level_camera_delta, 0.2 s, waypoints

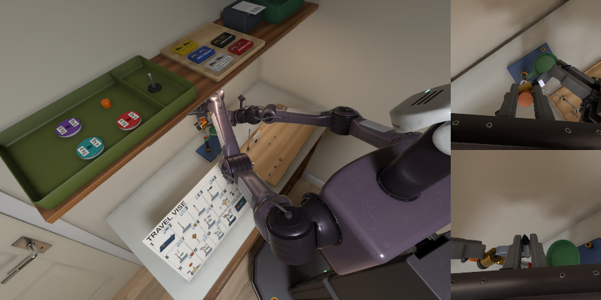R -88 771 750, -88 35 30, 47 71 53, 12. L -141 721 701, -4 98 19, 98 0 21, 22. Base. Camera 988, -4 81 58, 100 5 0

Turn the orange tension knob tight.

R501500501499500500488 L506500498500590500478 B500500500
